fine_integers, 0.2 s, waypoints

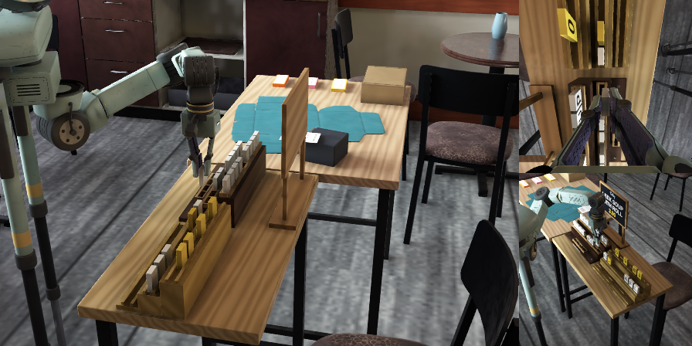R 568 -218 152, -1 -1 -100, -91 41 0, 11. Base. Camera 438 -1716 852, 16 89 -43, 98 -18 0
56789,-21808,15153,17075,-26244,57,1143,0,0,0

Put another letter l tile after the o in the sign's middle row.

58863,-18849,13853,17122,-26316,40,874,-1,2,2
